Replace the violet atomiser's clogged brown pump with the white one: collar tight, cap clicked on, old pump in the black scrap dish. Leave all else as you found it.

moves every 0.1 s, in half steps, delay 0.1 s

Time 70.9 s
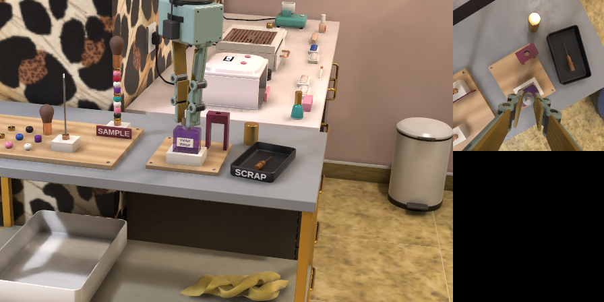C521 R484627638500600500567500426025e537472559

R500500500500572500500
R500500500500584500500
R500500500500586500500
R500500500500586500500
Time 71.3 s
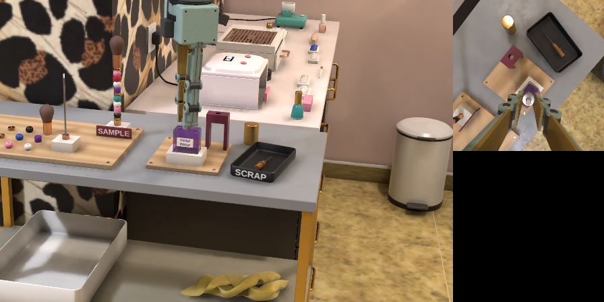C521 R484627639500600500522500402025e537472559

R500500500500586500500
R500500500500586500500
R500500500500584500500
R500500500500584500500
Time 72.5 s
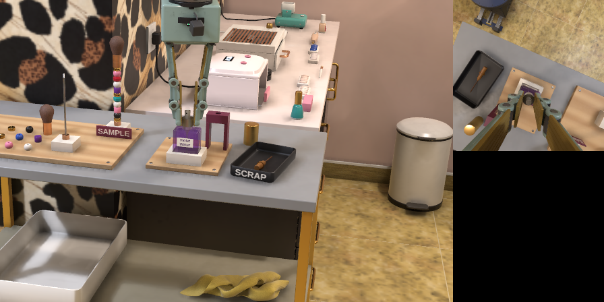C521 R484627639500600500400500507025e537472559

R500500500500586500500
R498500499500586500500
R498500499500586500500
R500500500499584502500
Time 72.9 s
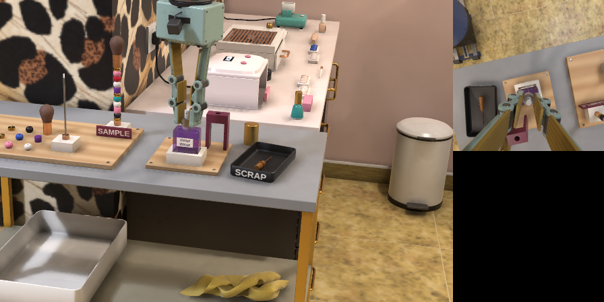C521 R484627639500600500423500564025e536472559

R500500500499584502500
R500500500499586502500
R498500499500586500500
R498500499500586500500
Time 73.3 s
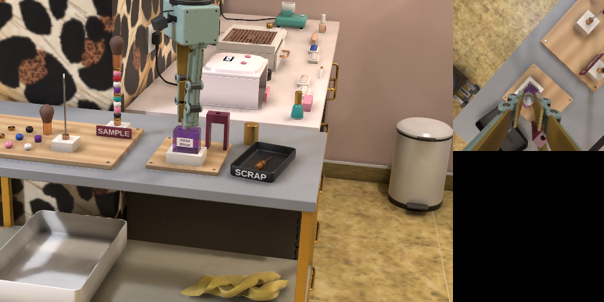C521 R484627639500600500474500597025e536473559

R498500499500586500500
R500500500499584502500
R500500500499584502500
R500500500499586502510
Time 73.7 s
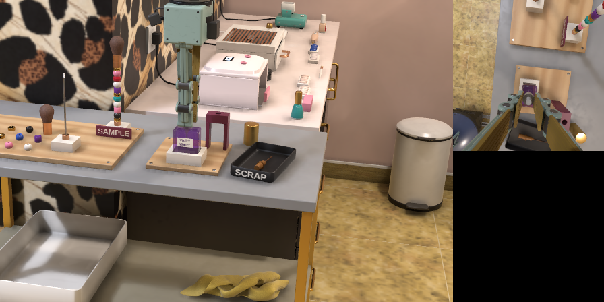C521 R484627639500600500534500594025e536473559

R500500500500564500500
R500500500500530500500
hold
R500500500
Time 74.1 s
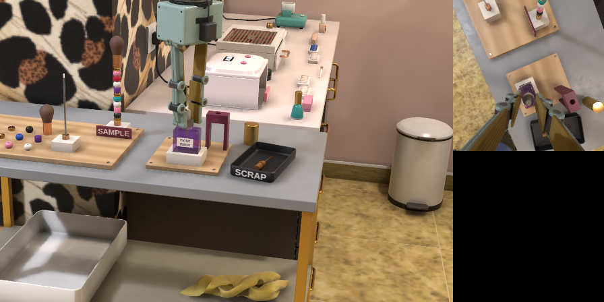C521 R484627639500600500566500575035e536473559

hold
R500500500500500500500
R500500500
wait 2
R500500500500478500500
R500500500500446500500
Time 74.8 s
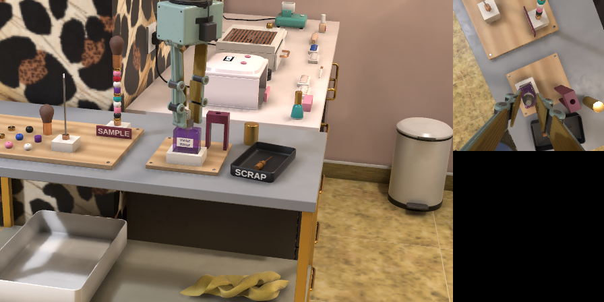C521 R484627639500600500565500576035e536473559

R500500500500422500500
R500500500500414500500
R500500500500414500500
R500500500500414500500
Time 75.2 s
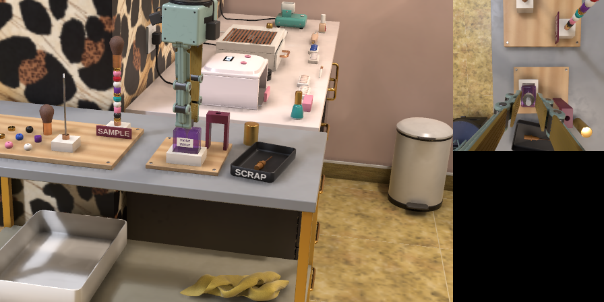C521 R484627639500600500524500597035e536473559

R500500500500414500500
R500500500500414500500
R500500500500416500500
R500500500500414500500
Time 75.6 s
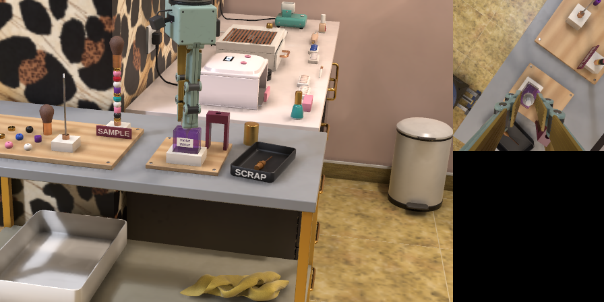C521 R484627639500600500463500593035e536473559

R500500500500416500500
R500500500500416500500
R500500500500414500500
R500500500500414500500
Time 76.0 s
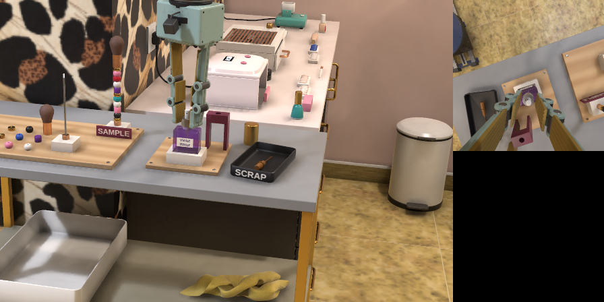C521 R484627639500600500412500547035e537472559

R500500500500416500500
R500500500500416500500
R500500500500414500500
R500500500500414500500
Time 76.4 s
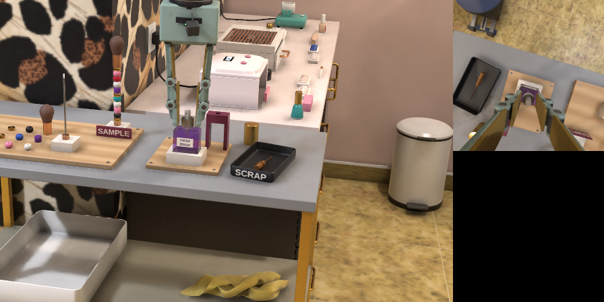C521 R484627639500600500400500495035e537472559

R500500500500414500500
R500500500500414500500
R500500500500416500500
R500500500500416500500
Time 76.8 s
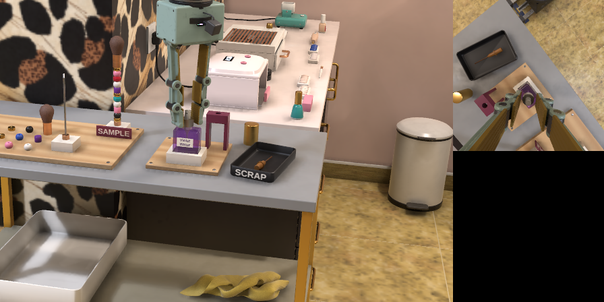C521 R484627639500600500427500432035e537473559

R500500500500416500500
R500500500500414500500
R500500500500414500500
R500500500502414501500
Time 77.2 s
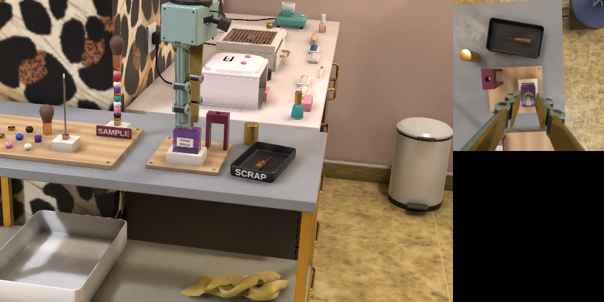C521 R484627639500600500480500402035e537473559

R500500500502416501500
R500498500500416500500
R500500500500414500500
R502500501500418500500
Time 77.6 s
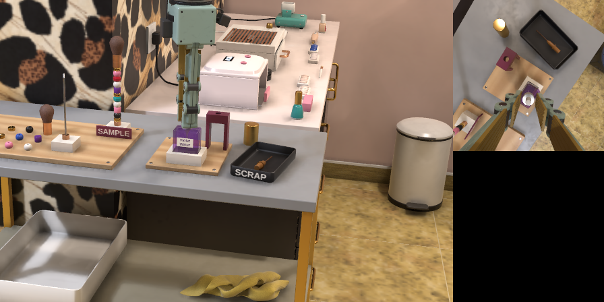C521 R483627639500600500540500408035e537472559

R502500501500446500500
hold
R500500500500498500500
R500500500500500500465
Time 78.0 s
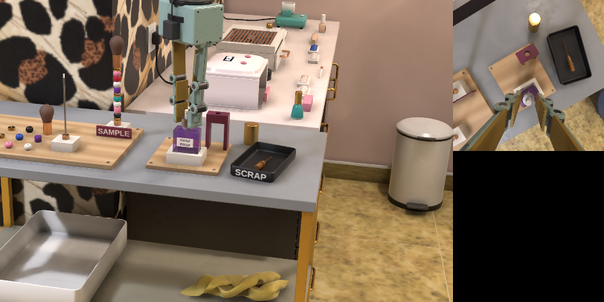C521 R484627639500600500567500426035e537473559

hold
hold
hold
R500500500500504500500
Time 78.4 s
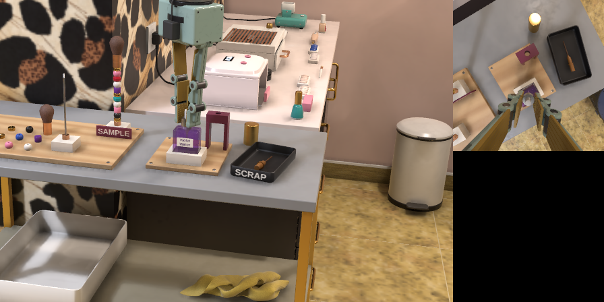C521 R484627639500600500567500426025e537473559

R500500500500532500500
R500500500500564500500
R500500500500582500500
R500500500500586500500
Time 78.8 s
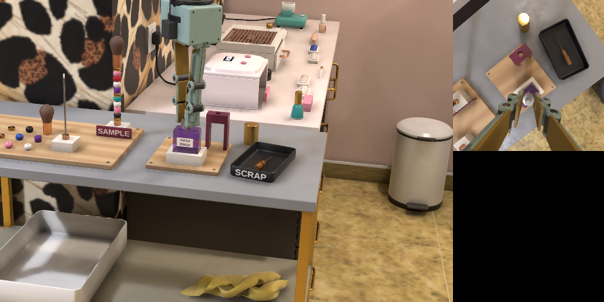C521 R484627639500600500542500409025e537472559

R500500500500586500500
R498500499500584500500
R498500499500586500500
R500500500500586500500
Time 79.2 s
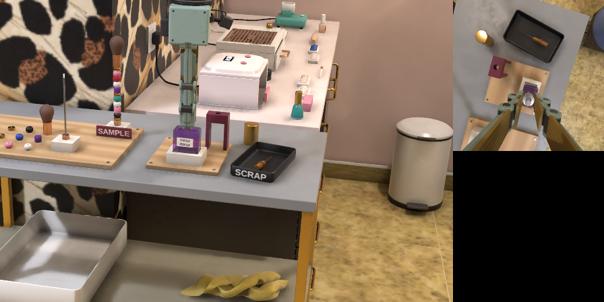C521 R484627639500600500490500401025e537472559

R500500500499586502500
R500500500499584502500
R500500500500584500500
R500500500498586499500
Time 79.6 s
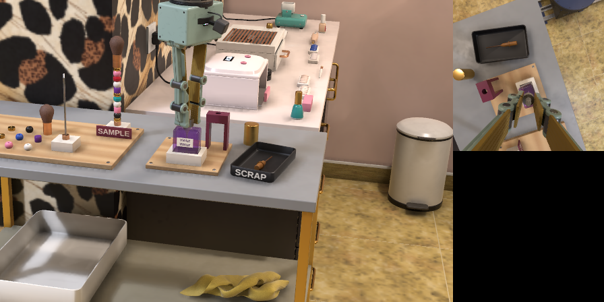C521 R484627639500600501428500430025e536472559

R500500500497586501500
R500500500499586502500
R500500500500586500500
R498500499500586500500
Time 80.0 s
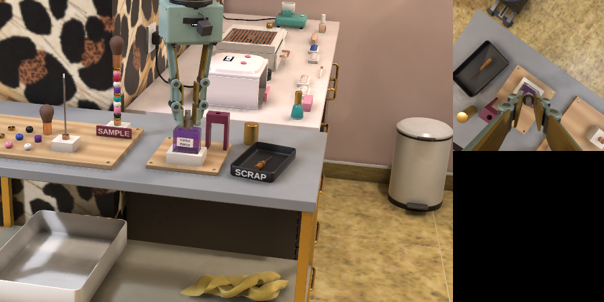C521 R484627639500600500401500485025e536473559

R500500500499584502500
R500500500499584502500
R500500500499586502500
R498500499500586500500
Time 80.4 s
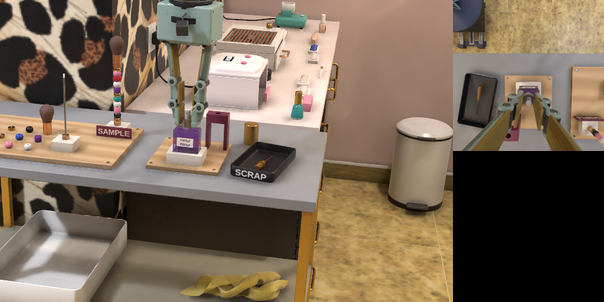C521 R484627639500600500408500538025e536473559

R500500500500586500500
R500500500500584500500
R500500500499586502500
R500500500500586500500
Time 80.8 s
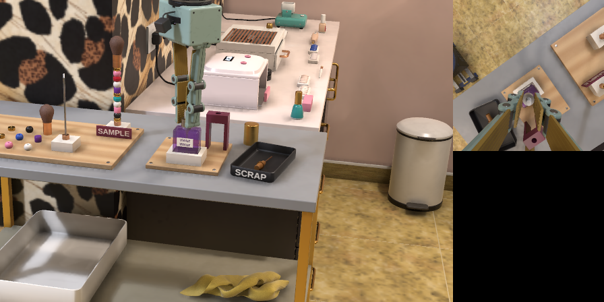C521 R484627639500600500454500589025e536473559

R500500500500586500500
R500500500500584500500
R500500500500584500500
R500500500500586500500
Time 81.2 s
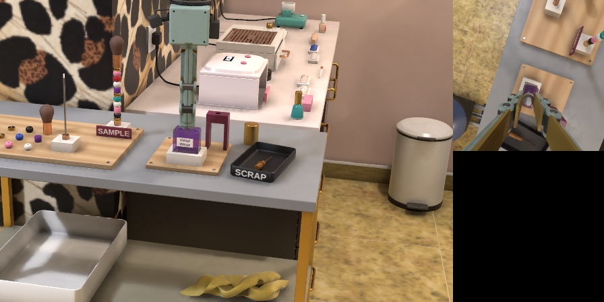C521 R484627639500600500514500599025e536473559

R500500500500586500500
R500500500500574500511
R500500500500544500500
hold
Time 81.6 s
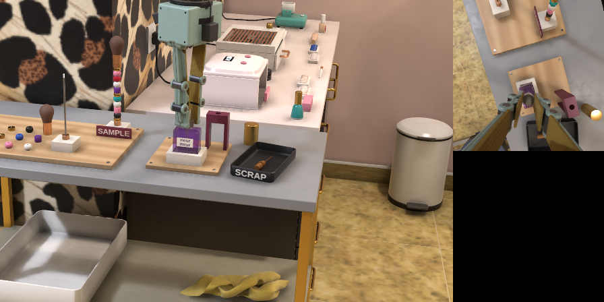C521 R484627639500600500561500579025e536473559

hold
hold
hold
R500500500500466500500
